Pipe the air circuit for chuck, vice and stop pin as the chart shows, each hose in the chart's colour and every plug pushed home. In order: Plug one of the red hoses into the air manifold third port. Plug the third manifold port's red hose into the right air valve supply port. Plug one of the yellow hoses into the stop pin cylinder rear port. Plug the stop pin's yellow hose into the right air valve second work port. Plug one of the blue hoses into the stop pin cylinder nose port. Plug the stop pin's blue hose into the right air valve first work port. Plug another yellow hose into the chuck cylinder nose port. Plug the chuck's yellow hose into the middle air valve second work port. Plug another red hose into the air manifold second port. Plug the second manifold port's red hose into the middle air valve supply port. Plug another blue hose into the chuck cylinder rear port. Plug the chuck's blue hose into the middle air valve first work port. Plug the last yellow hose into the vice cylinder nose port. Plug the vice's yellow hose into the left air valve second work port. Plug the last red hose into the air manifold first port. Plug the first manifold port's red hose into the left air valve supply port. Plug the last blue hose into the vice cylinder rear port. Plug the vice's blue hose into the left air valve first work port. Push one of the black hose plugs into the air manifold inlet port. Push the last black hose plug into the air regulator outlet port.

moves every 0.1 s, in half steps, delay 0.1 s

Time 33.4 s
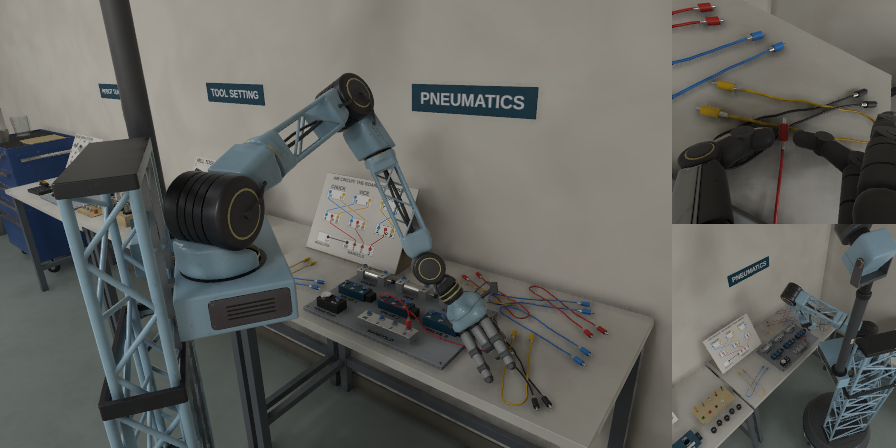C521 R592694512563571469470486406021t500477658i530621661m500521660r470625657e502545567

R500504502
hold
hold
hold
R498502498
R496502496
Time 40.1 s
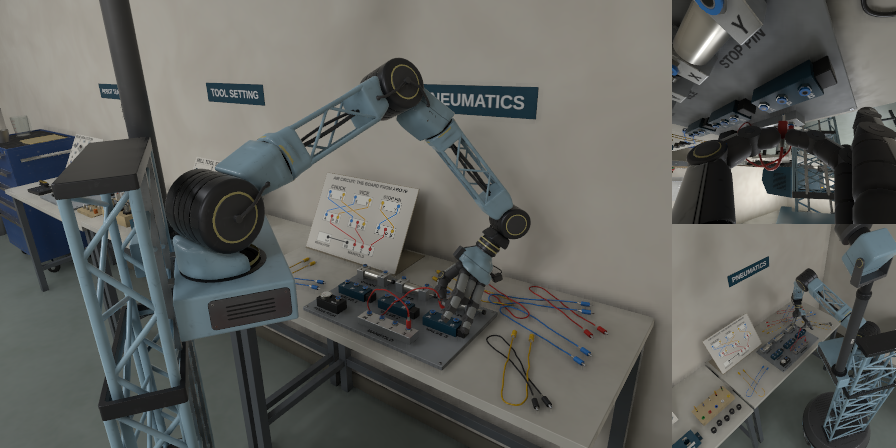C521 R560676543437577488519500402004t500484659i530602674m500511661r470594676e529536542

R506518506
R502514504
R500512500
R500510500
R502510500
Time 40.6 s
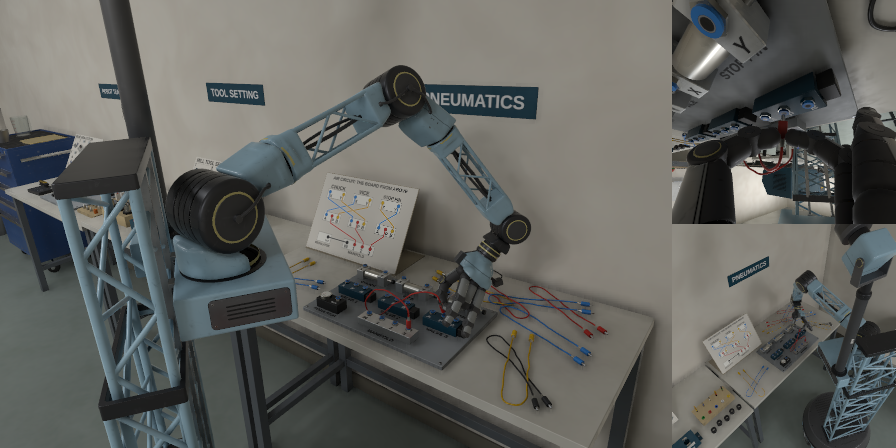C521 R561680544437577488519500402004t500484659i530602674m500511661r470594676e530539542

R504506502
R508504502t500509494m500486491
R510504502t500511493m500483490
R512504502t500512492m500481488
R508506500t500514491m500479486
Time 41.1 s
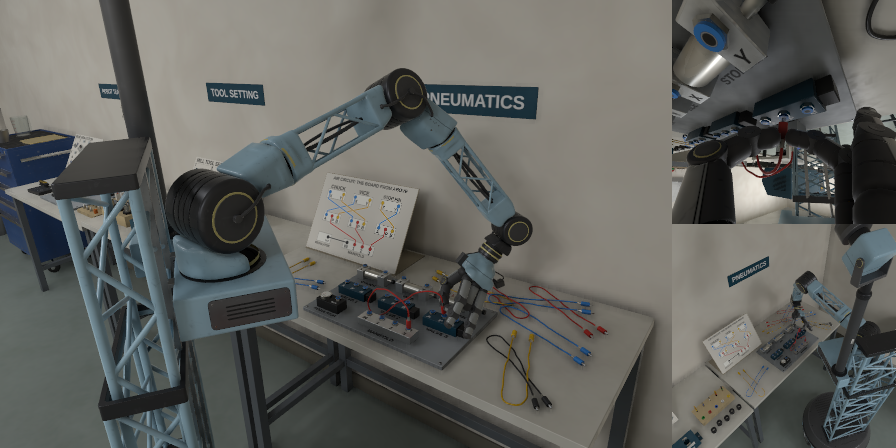C521 R563681544437577488519500402005t500484659i530602674m500512661r470594676e530541542

R504508500t500515490m500477484
R500512500t500516489m500475482
R500516500
R500520500
R500520498m500475483
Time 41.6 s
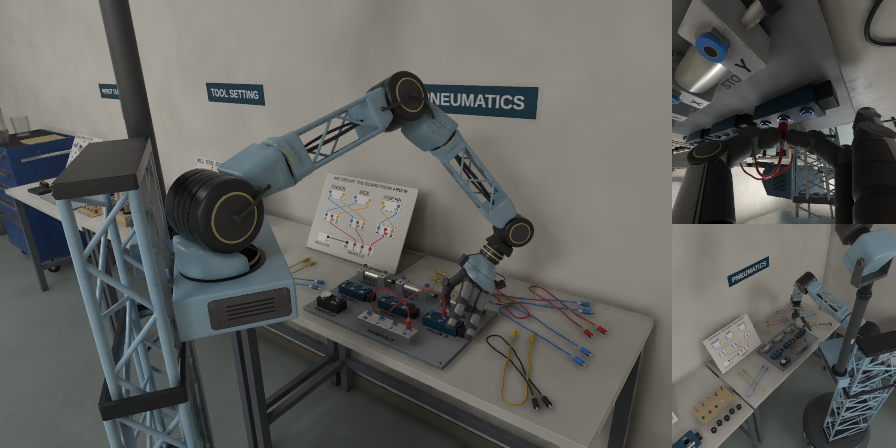C521 R563682544437577488519500402005t500484659i530602674m500512661r470594676e531543542

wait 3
R498508500
hold
R498506500
R500500500
R500498500
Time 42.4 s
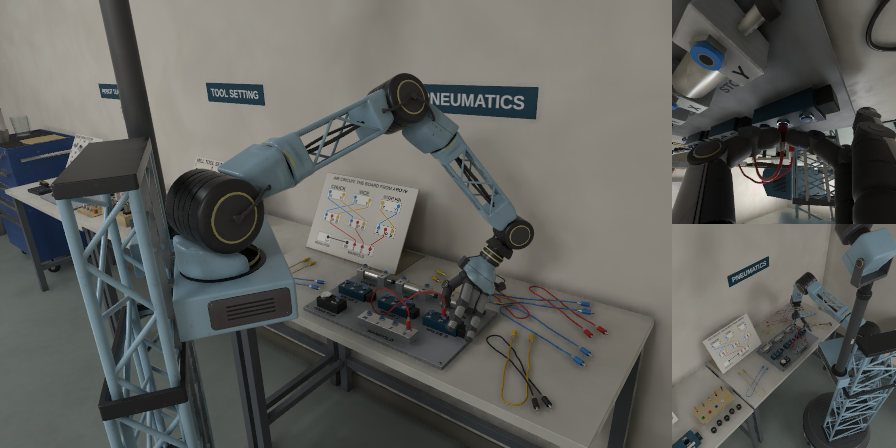C521 R563683544437577488519500402005t500484659i530602674m500512661r470594676e531543542

R500496500
Rt500515490m500477484
Rt500513492i500505497m500480487r500499500
Rt500514491m500478485
Rt500515490m500476483r500501500
Rt500516489i500503498m500475482r500501500
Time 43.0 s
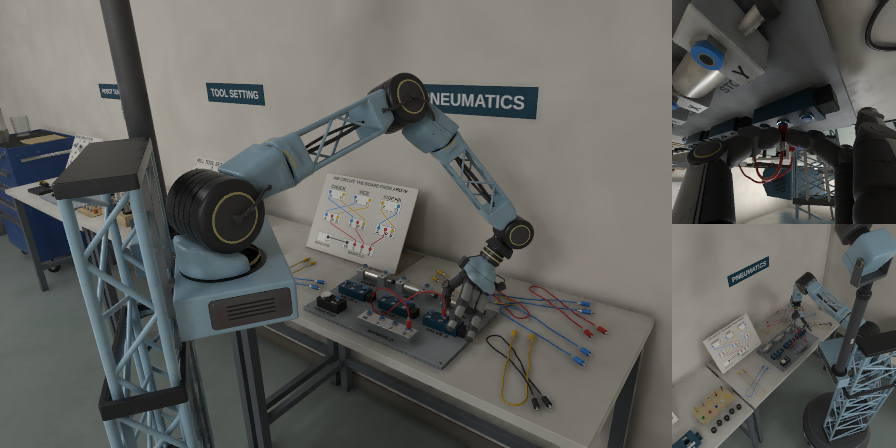C521 R563683544437577488519500402004t500484659i530606672m500512661r470593677e531543542

hold
R500502500500498500500
R500506500t500512492m500480487
R500504502t500504498i500501499m500493497
R500502504t500499500m500500501
Ri500501499m500501500
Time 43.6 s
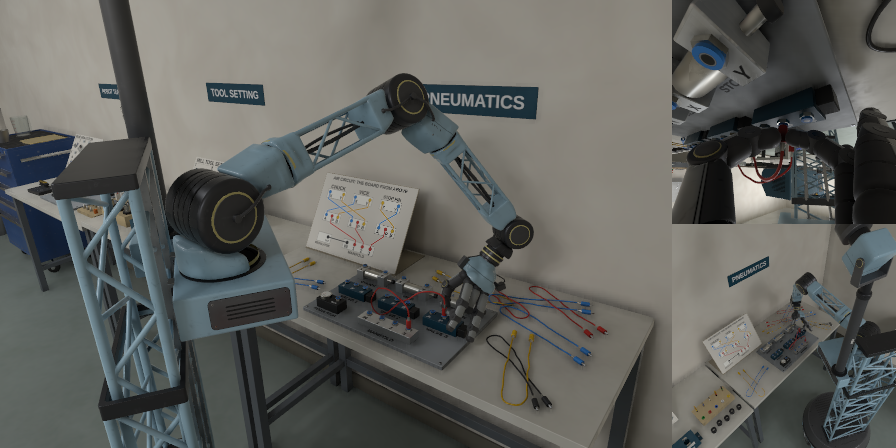C521 R563683544437577488520500402005t500484659i530605672m500512661r470595676e531543542

R500500502t500498500i500503498
R504488502m500501499
R512472502t500496500m500503499
R520450506t500494500i500508495m500507499r500510495
R522436512i500515490m500507499r500519490
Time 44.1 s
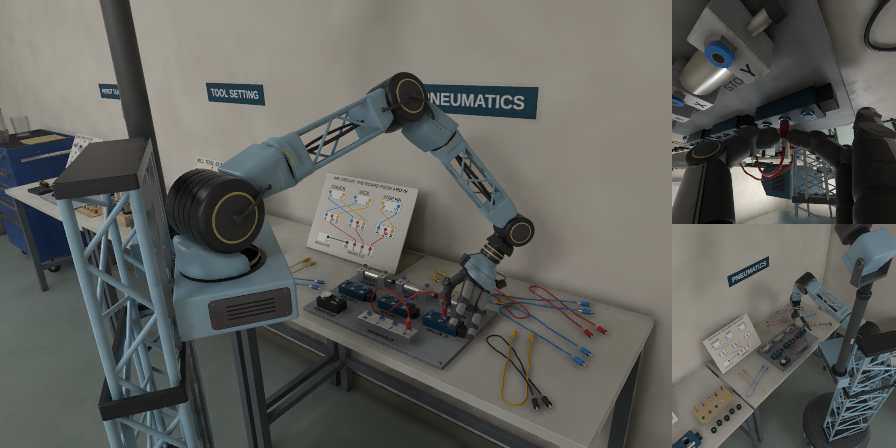C521 R565680545437577488520500402010t500481659i530603674m500515661r470595676e531540542

R518422528t500497499i500512492m500504499r500520488
R512422542i500514489r500516489
R506448534r500511491
R502480514r500510492
Ri500505495
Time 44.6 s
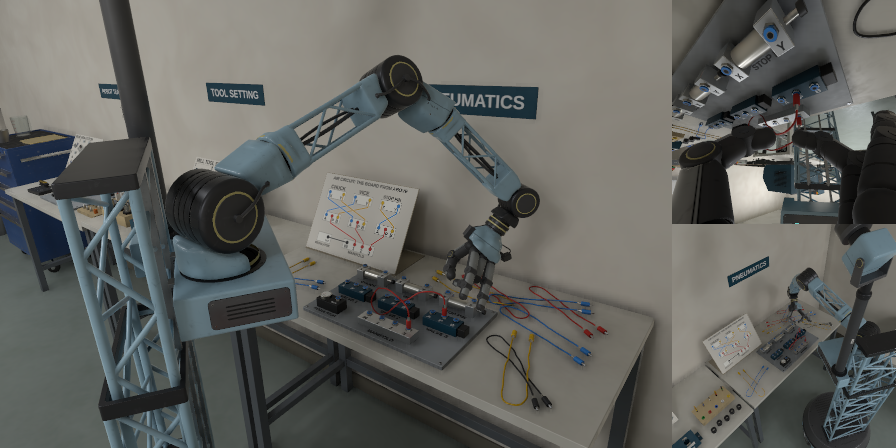C521 R568664552438577487520500402019t500478657i530620661m500520660r470619662e527533542

Ri500504497
Rt500501500
R496484510500502498500t500499500m500501500r500501499
R490456530502504494500
R486440536504514494500
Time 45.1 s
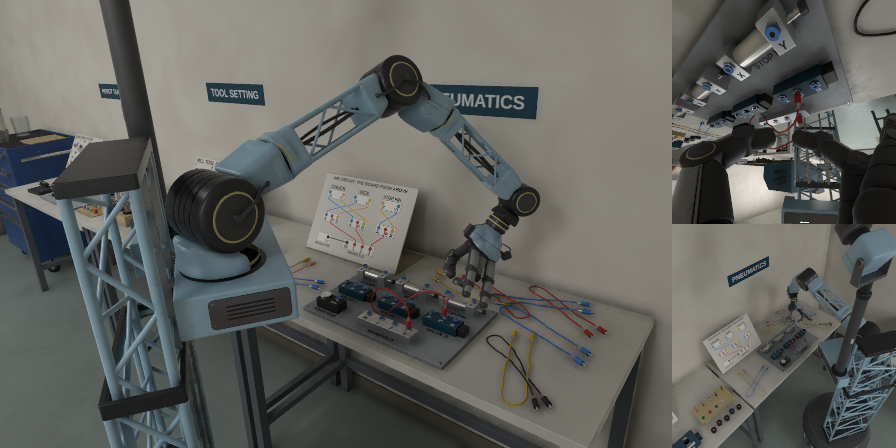C521 R568662553438577488519500402019t500478657i530625657m500520660r470624657e526530542

R484450522502528496500
R488468504500538498500
R488476496498540502500
R484478494498540504500
R482480492498540504500
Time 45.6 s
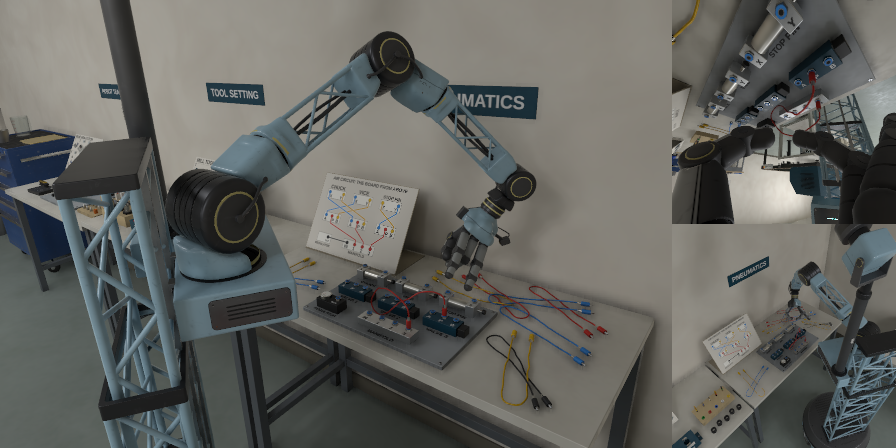C521 R564652558439579505492500400021t500477657i530625657m500521660r470625657e523518538

R482482488498542506500
R484480486496542506500
R486484484496540508500
R488484484496540508500
R488486480496540510500
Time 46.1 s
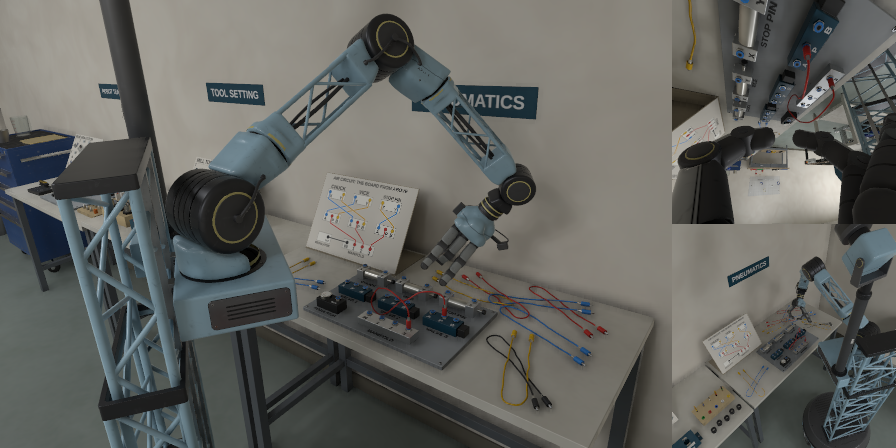C521 R560647555440576525458496410021t500477657i530625657m500521660r470625657e522510533

R494486478496540510500
R498488476496538510500
R500490476496538510500
R502490476496540512500
R504492476494540512500e506490482
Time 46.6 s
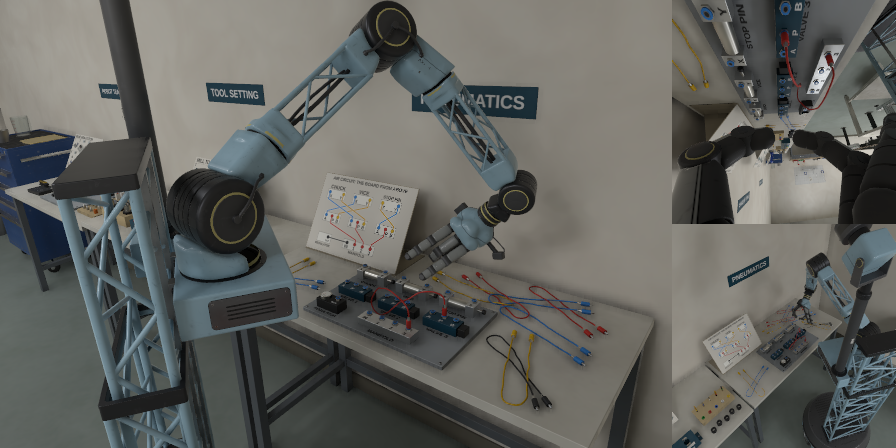C521 R559644550445572542430488430021t500477657i530625657m500521660r470625657e523505526

R508494476494538512500e506494484
R508496478496538512500e508494484
R510496476496538512500
R510496476496538514500
R510496478496538514500
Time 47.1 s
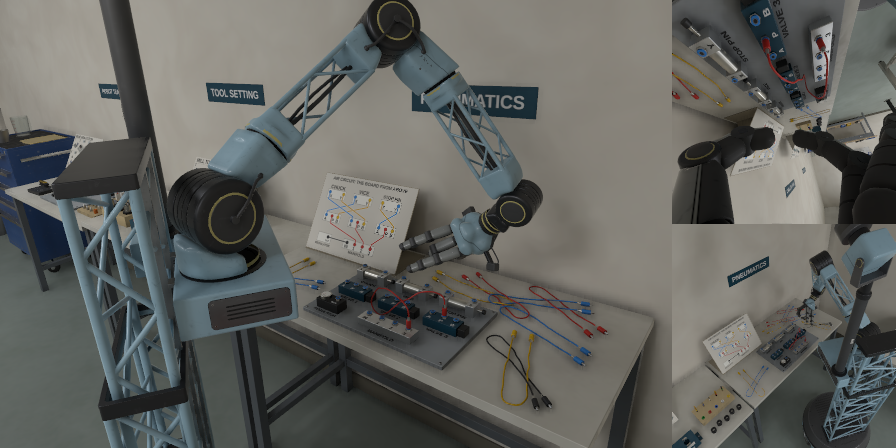C521 R562643544454569556412476458021t500477657i530625657m500521660r470625657e525503522

R512498478496538514500
R512498476496538516500
R512500476498538516500
R512500480498538516500
R514500480498538516500
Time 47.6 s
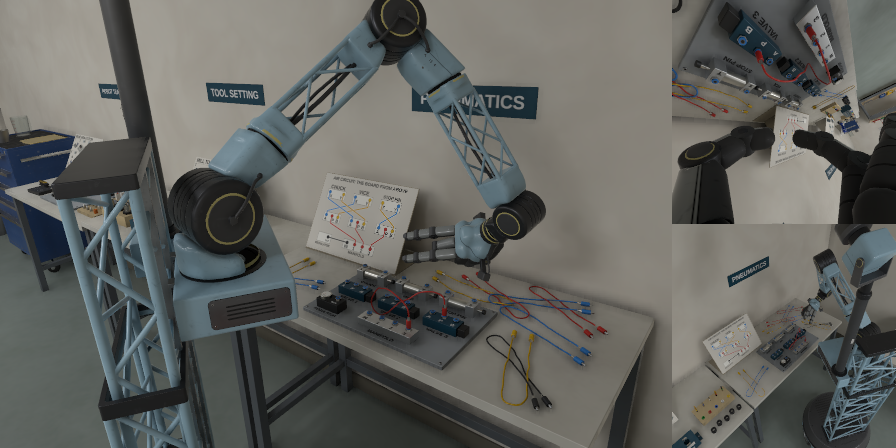C521 R565642539466565568408463490021t500477657i530625657m500521660r470625657e527502517

R514498478496536518500
R514500478496536518500
R514500480498536518500
R514500480498538518500
R516502480498536518500
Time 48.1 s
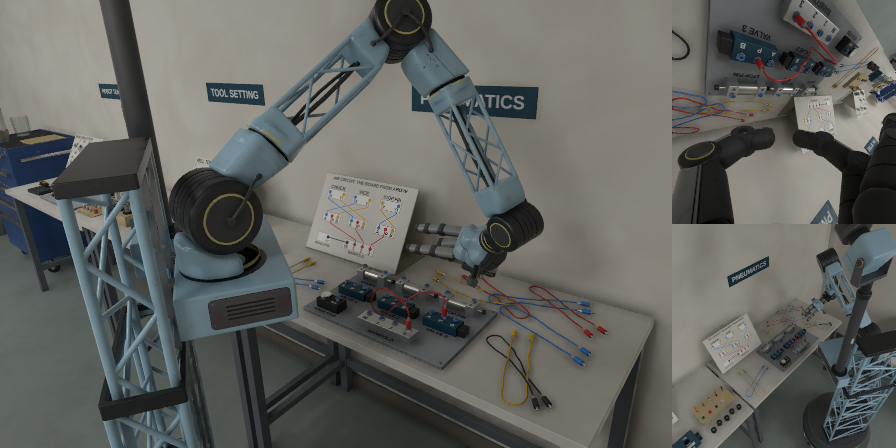C521 R569642534479563575416449520021t500477657i530625657m500521660r470625657e529501512

R516502480500536518500e506502490
R512502484500528514500
R506500492500516508500
hold
R500500500
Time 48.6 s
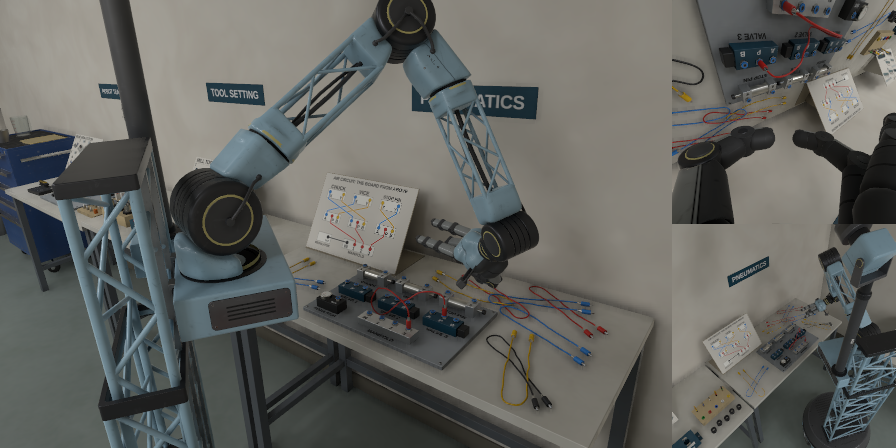C521 R572642530490561578430440538021t500477657i530625657m500521660r470625657e530501511

hold
R500500498500502502500
R506502492500514508500
R512504486500526516500
R516504482500534520500
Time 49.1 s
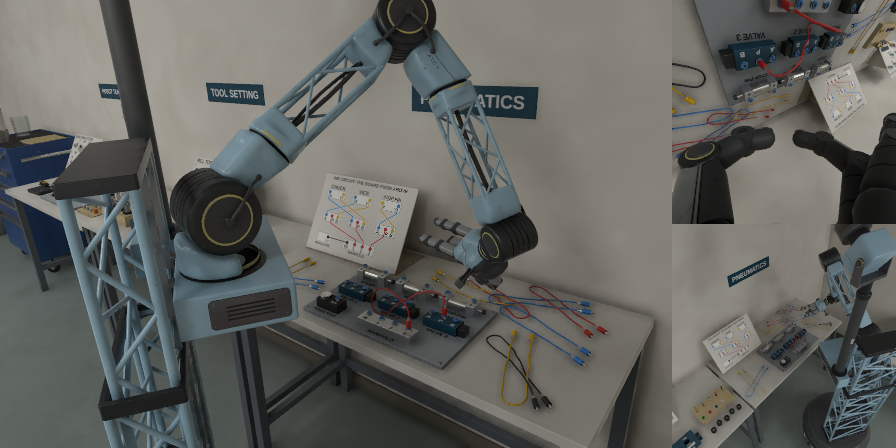C521 R573643529493561579437436544021t500477657i530625657m500521660r470625657e531501510

R518504482500534522500
R518504482502536522500
R518508482502534522500
R516508482502534522500
R518510484502534522500
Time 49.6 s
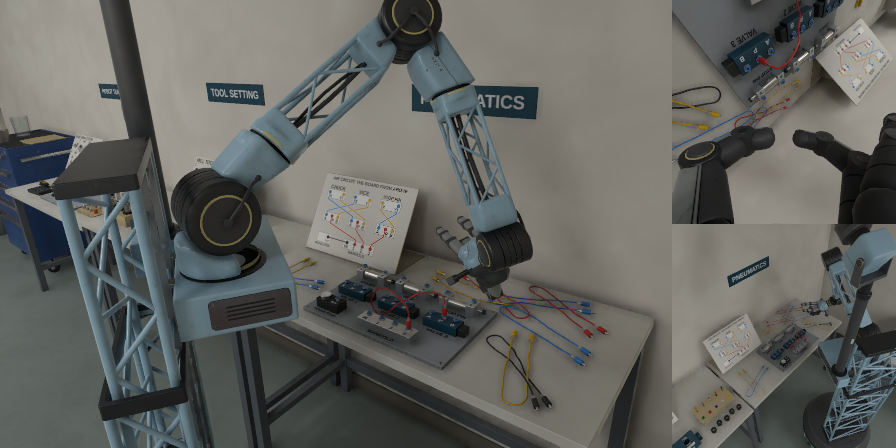C521 R578644525505560580466426558021t500477657i530625657m500521660r470625657e533501506

R518510486502534522500
R518512488502534522500
R518514488502534522500
R518516488504534524500e510510496
R520516488504534524500e510512498
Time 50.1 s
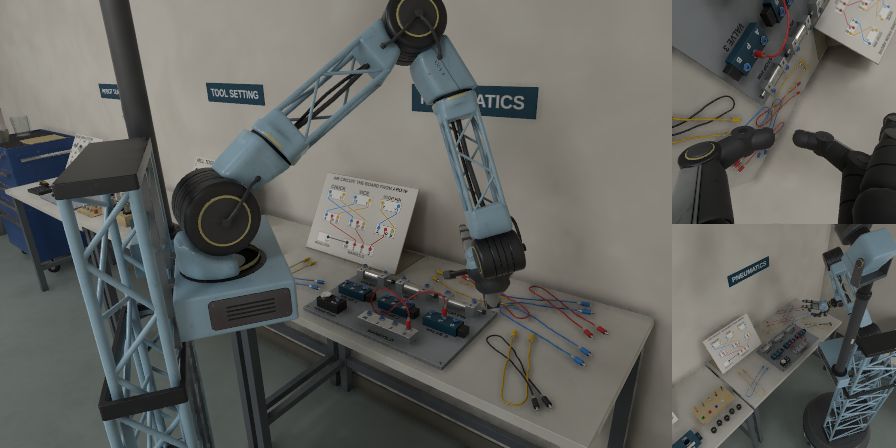C521 R583648521517560578501421561021t500477657i530625657m500521660r470625657e535502504

R518518490504532524500
R518518494504532524500
R518520494506532524500
R518520496506532524500
R516520496506532524500
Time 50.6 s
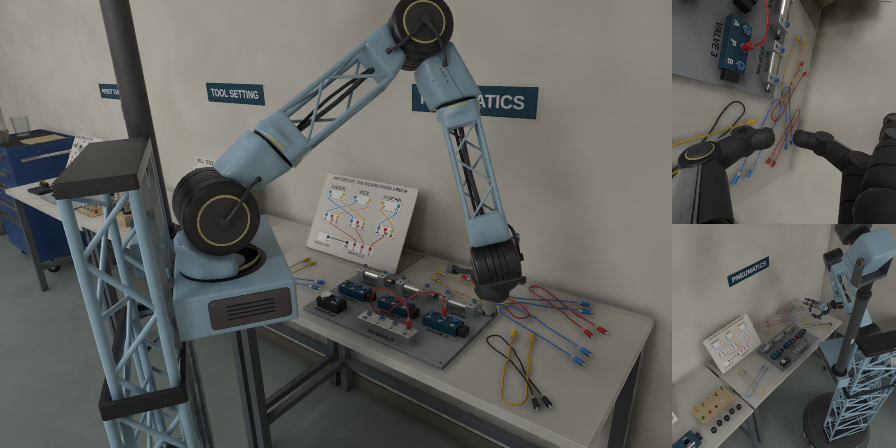C521 R588653519525561575534422552021t500477657i530625657m500521660r470625657e538505502

R516522498506532524500
R516524498506532524500
R516524500506532526500
R516522502506532526500
R514522502506530526500e506510502
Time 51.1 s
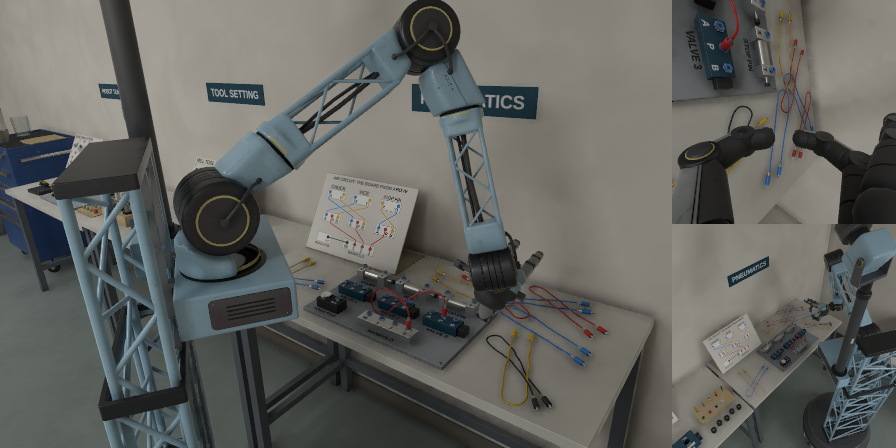C521 R592659519532563571564430533021t500477657i530625657m500521660r470625657e540507500

R514524502508530524500
R514526502508532524500
R514526502508532524500
R514524502508532526500
R512524502508530526500
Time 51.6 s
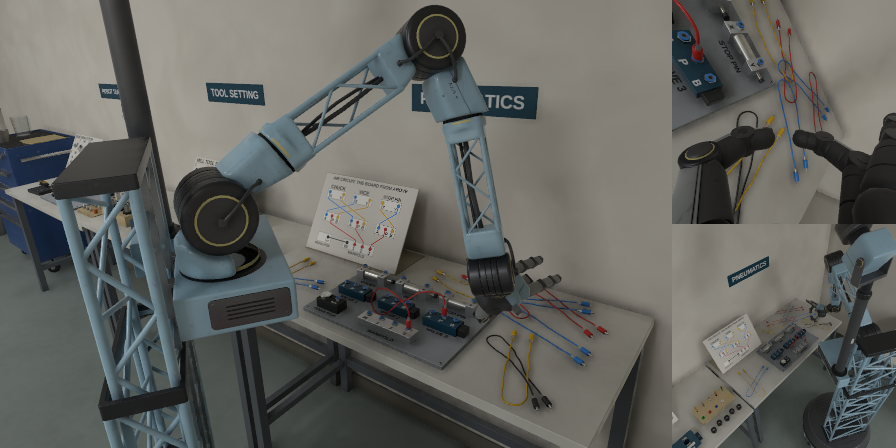C521 R596665520536565566583445508021t500477657i530625657m500521660r470625657e542510499

R512524502508530524500
R512524500508530524500
R512524502508532524500
R512526502508532526500e508512496
R508526502508532526500e508512496
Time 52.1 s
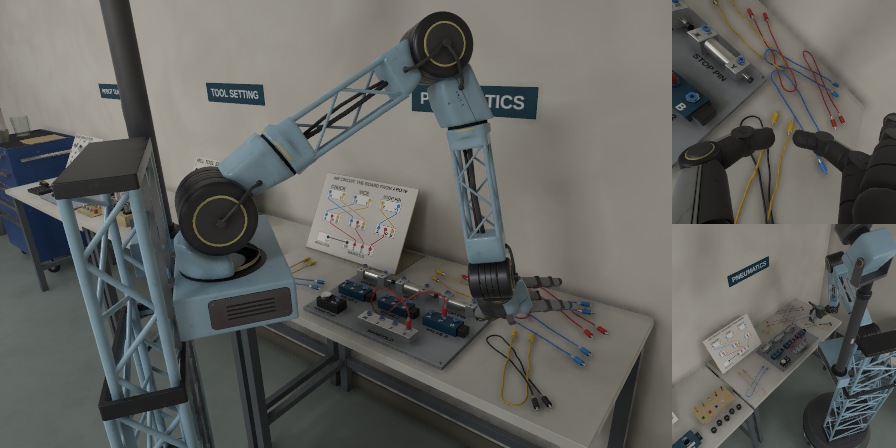C521 R599671520539569561592466480021t500477657i530625657m500521660r470625657e545513497

R510528500508530524500e510514492
R510534500508530522500e514520490
R508538502508526522500e516526492
R504528502504516514500e510518496
hold
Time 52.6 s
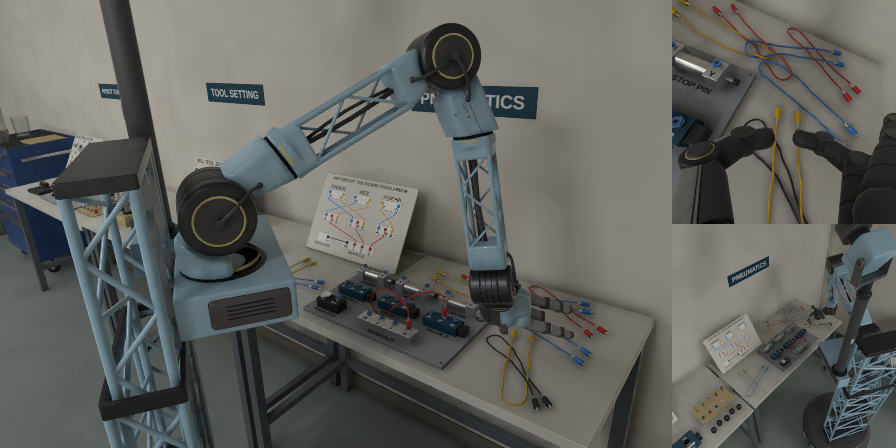C521 R601680520539572557589485458021t500477657i530625657m500521660r470625657e548518495

R500500498500502500500
hold
R500500500500500500500
R502506508
R508518522
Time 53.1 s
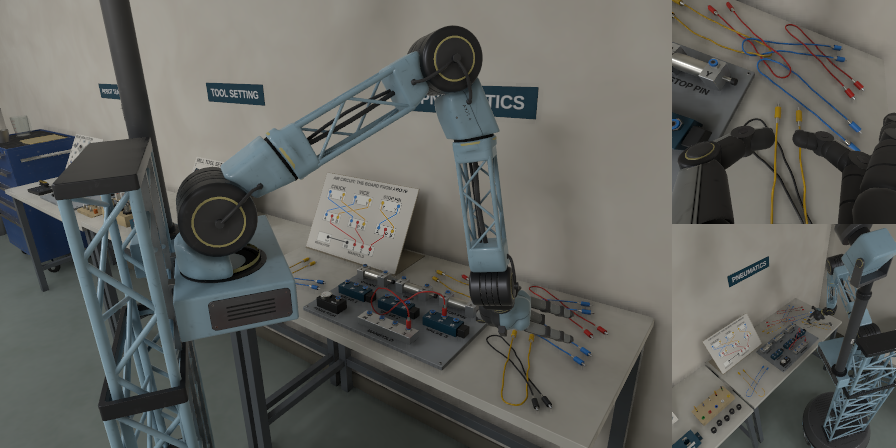C521 R601680521539572557589486457021t500477657i530625657m500521660r470625657e548518495

R514528534
R516532538500502500500
R516532538
R514532538
R512534530
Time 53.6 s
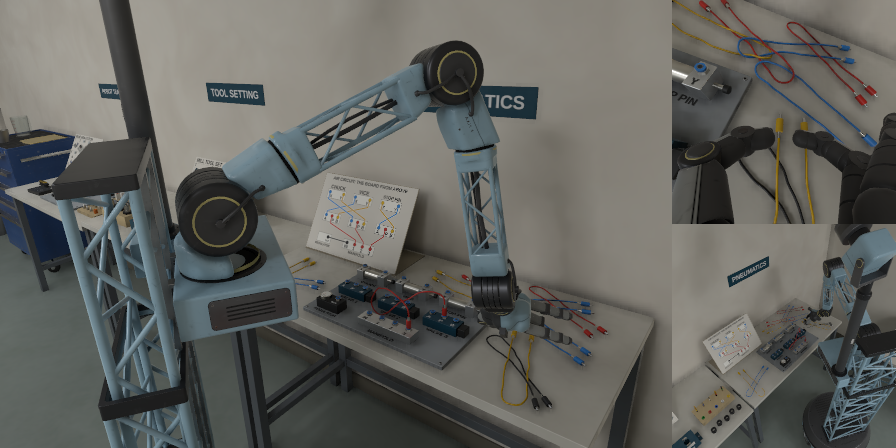C521 R605688530539572557589486456021t500477657i530625657m500521660r470625657e550526499

R506534516e506534522
R500530502500502500500
R500524500
R500516500
R500510500
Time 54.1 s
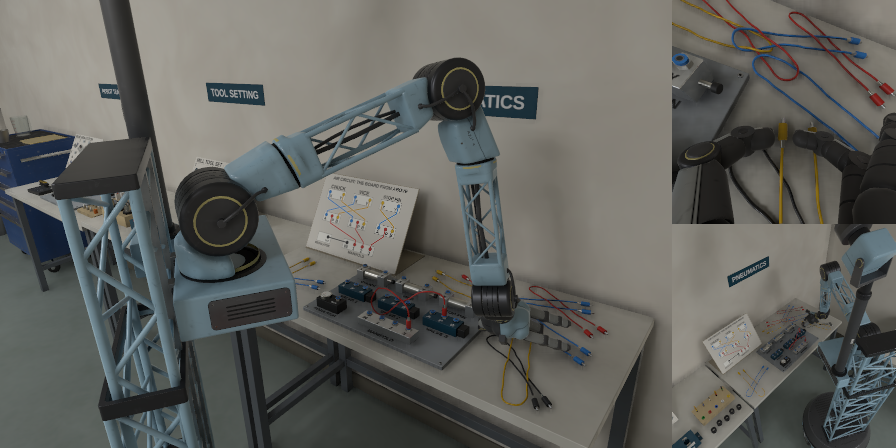C521 R606695532540572557589486456021t500477657i530625657m500521660r470625657e552533502

R500504500
hold
R500502500
Rt500500501
hold
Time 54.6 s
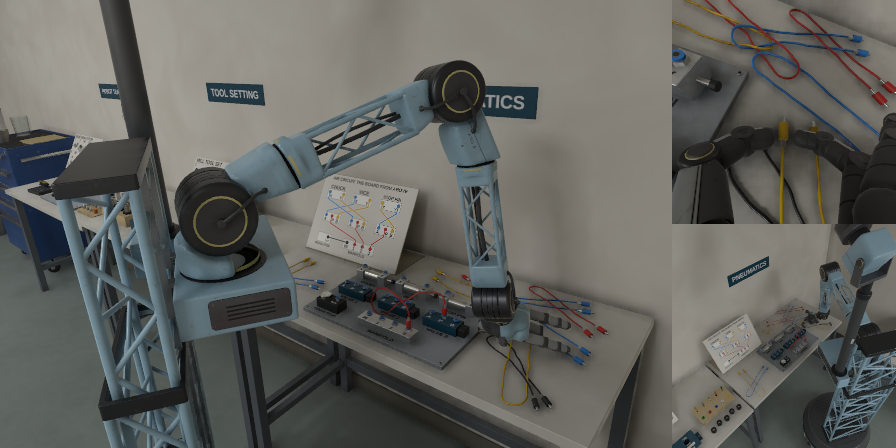C521 R606695532540572557589486456021t500477657i530625657m500521660r470625657e552533502

hold
R500504500
R500506500
R500506500
hold
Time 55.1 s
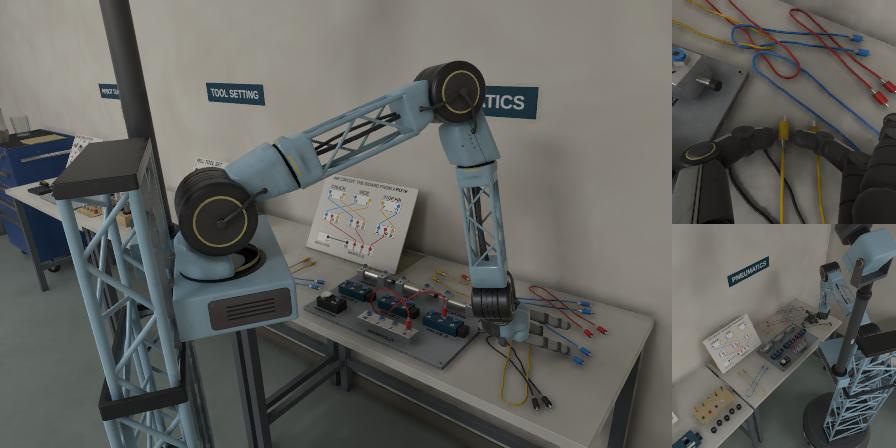C521 R606696532540572557589486456020t500477658i530625657m500521660r470625657e552533502

hold
Rt500501500m500499500
Rt500505500m500495500
hold
Rm500495500
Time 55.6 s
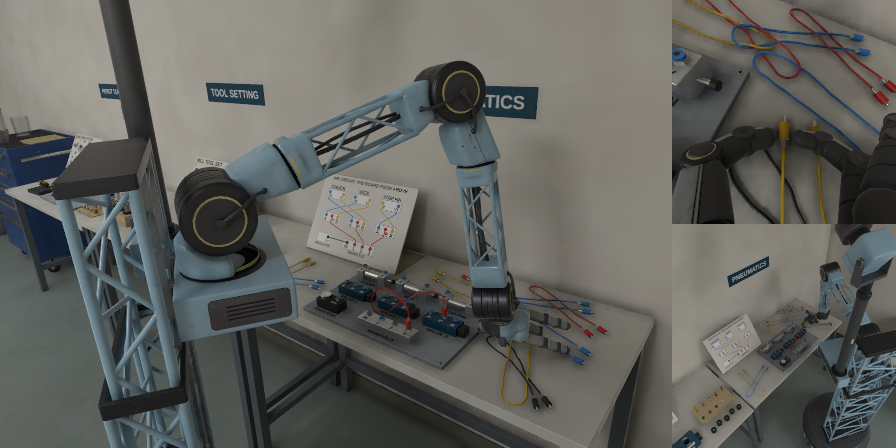C521 R605696532539572557589487456015t500479658i530625657m500517660r470625657e552533502

Rt500504500m500495500
Rm500495500
Rt500504500m500495500
Rt500504500m500500501
Rt500504500m500501500
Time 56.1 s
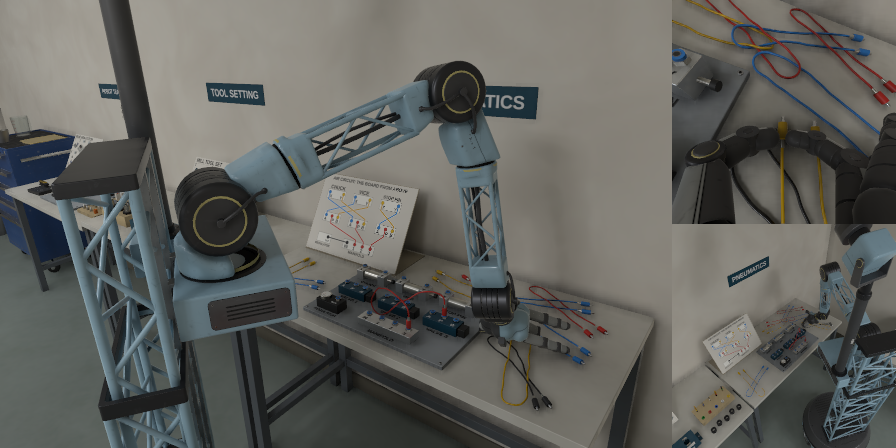C521 R605696532540572557589486456006t500483658i530625657m500512660r470625657e552533502

Rt500502499m500496498r500499501
Rt500507496i500496503m500486493r500494505
Rt500512492i500493506m500478486r500493506
Rt500515491i500493506m500475484r500493506
R500498500t500515490i500492506r500492506
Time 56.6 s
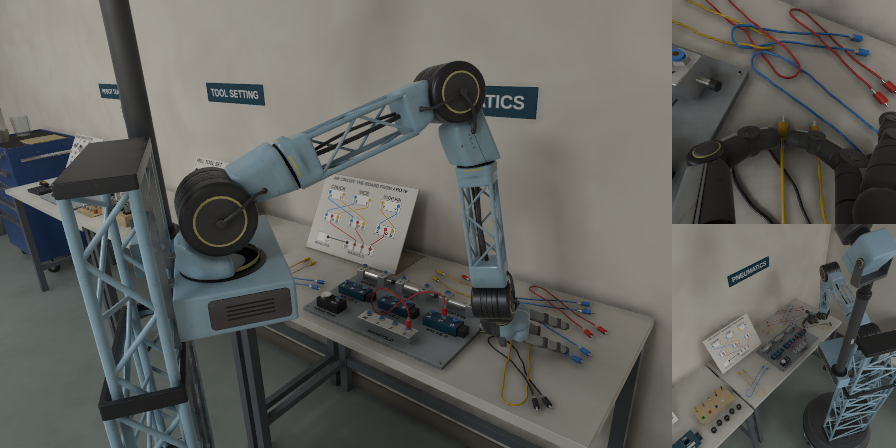C521 R606696532540572557588486456005t500483659i530619662m500512660r470622659e552533502

R500492500i500492506
R500484500t500516490i500492506m500475484r500492506
R500476500i500492505r500492506
R500464500i500492505m500476485r500492505
R500456498t500513492i500492505m500481488r500492505
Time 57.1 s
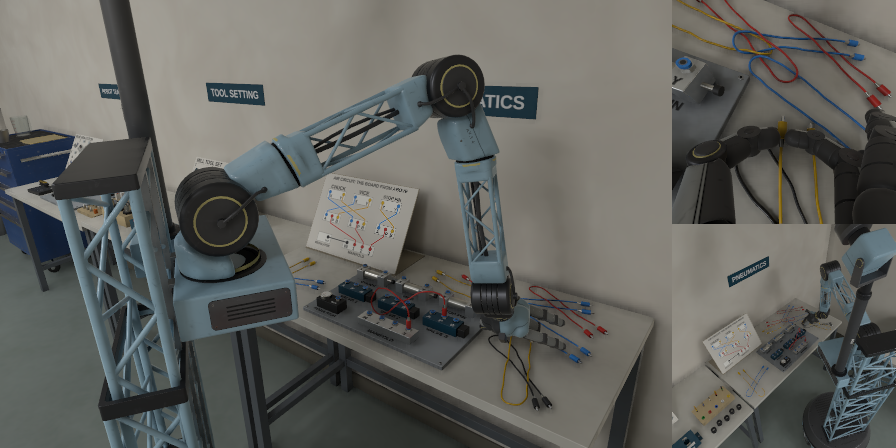C521 R605691532540572557588486456005t500483659i530607670m500511661r470611667e551529501

R500444498t500509494i500492505m500486492r500492505e480448496
R500440498i500492504m500487493r500492505
R502456502t500510494i500496502m500486492r500492505
R500482502t500509495i500498501r500491504
Rt500510494i500498501r500493503
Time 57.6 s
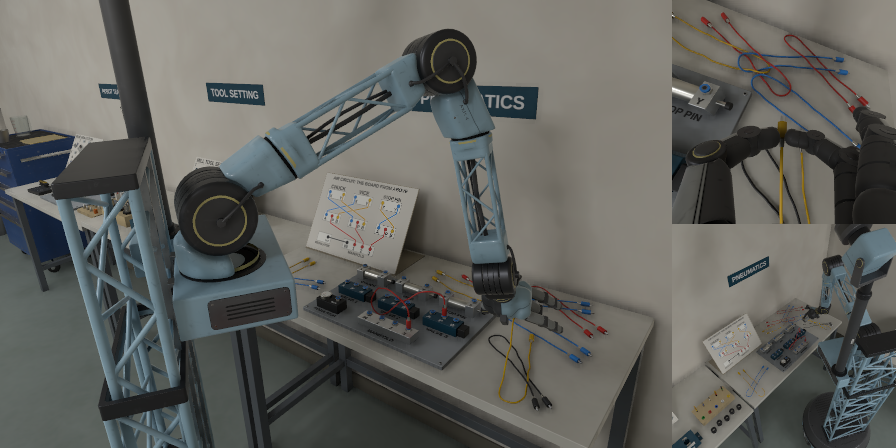C521 R605680532540572557588486456005t500483659i530599675m500511661r470599674e547519500

R500500500t500509495m500487492r500495502
hold
hold
R498458486494504498500
R496418472488508496500
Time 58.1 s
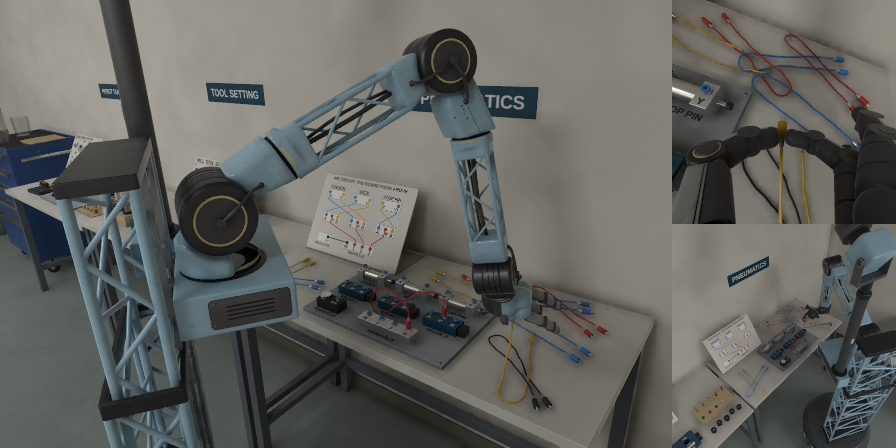C521 R605678531540573555588485455005t500483659i530597676m500511661r470594676e546517500

R492386460484510496500t500510494i500499500m500485491e430390500
R490390452484510496500t500511493m500483489e424392498
R492392448482512496500t500513492m500481488
R490392446482514496500t500514491i500499500m500479486
R490390446484514496500t500515490m500477484
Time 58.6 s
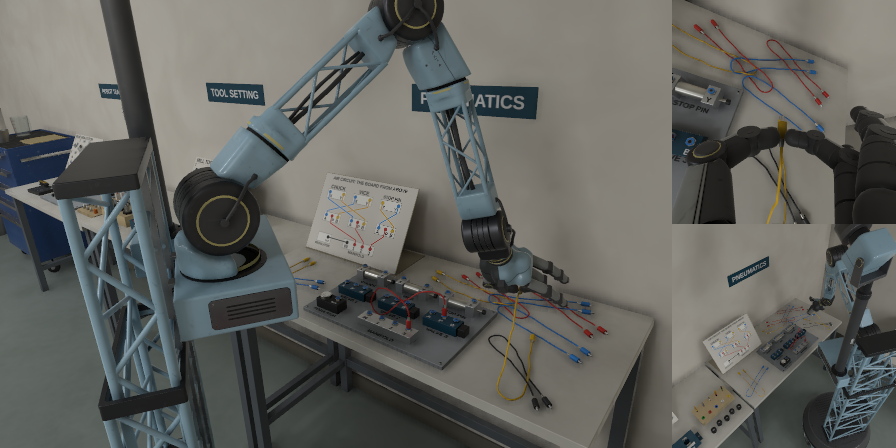C521 R603651519548578541583475449005t500483659i530595676m500511661r470594676e527490498

R494392446484514494500t500517489m500474482e410412482
R498390450484514494500e406418482
R500388456484514494500e404422480
R504386460486516492500m500475482
R506386460488516492500
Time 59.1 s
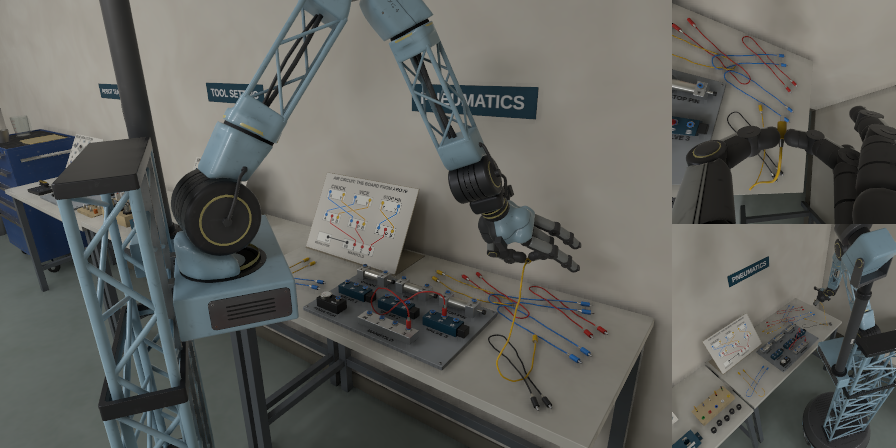C521 R603623506557579525574464443004t500483660i530594676m500510661r470594676e504469493

R508384464488516492500
R508382464488516492500
R510384468490516490500
R512384472492514490500
R508388474492514490500
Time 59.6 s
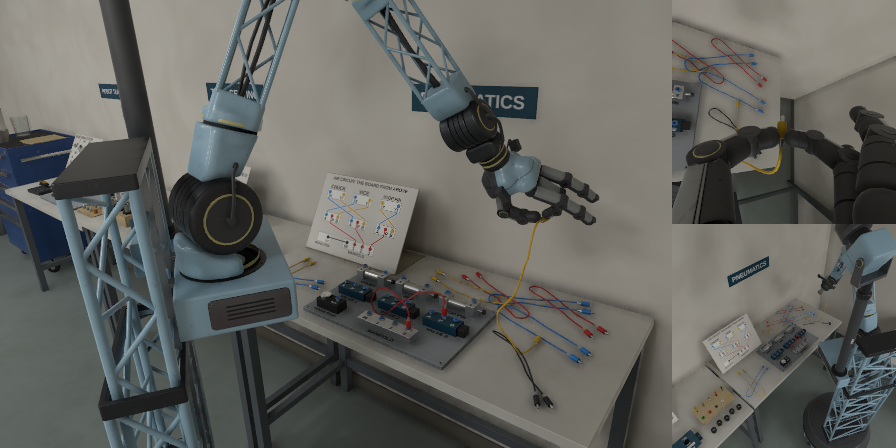C521 R605594498565575510563454438004t500483660i530594676m500510661r470594676e482457485

R504390472494512490500
R500388476494512490500
R500382478494512490500e422476464
R502386484496510490500e430480456
R504384488496510490500
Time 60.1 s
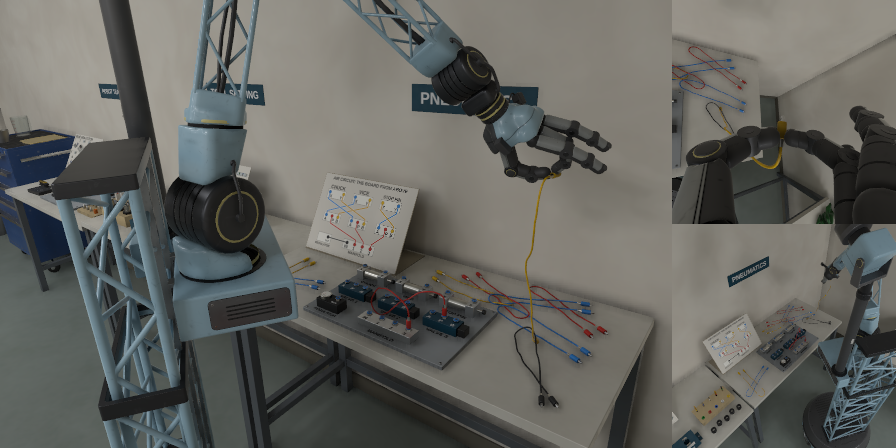C521 R605568492571570501554447435004t500483660i530594676m500510661r470594676e463451478

R504396498498508492500
R508412506498506492500
R518418514
R520424518500502494500m500476484
R522438522500502496500t500513491i500498501m500481488r500498501
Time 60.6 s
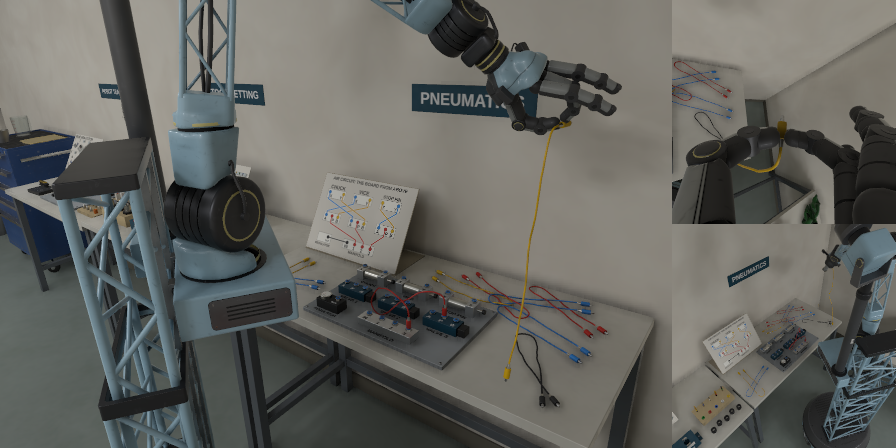C521 R607544493575566498547443433004t500483660i530594676m500510661r470594676e454449469

R524458530t500510493i500496502m500487492r500496502
R526474532t500509494i500498501m500488493r500498501
R528484530498500500500
R526492530498498502500i500502499r500502499
R526500532498498502500
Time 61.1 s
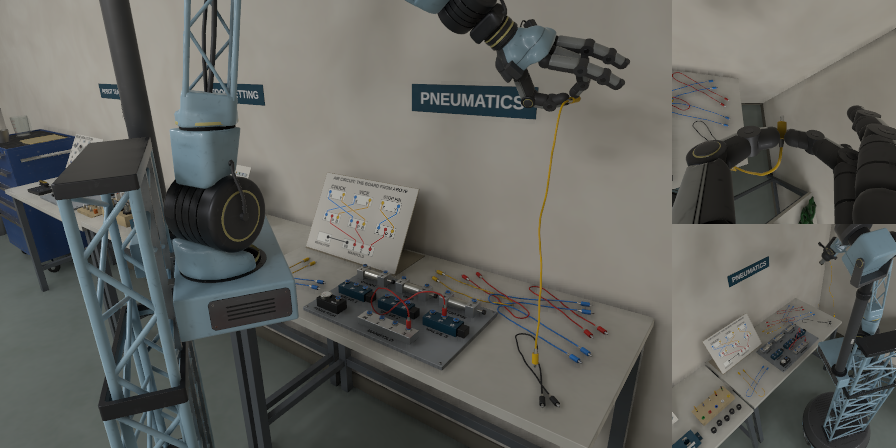C521 R614538501575566497547443433004t500483660i530592677m500510661r470592677e458449474

R526510532498500504500
R524520532496500506500
R526538532496500512500
R524560530494502516500
R522584526492504522500
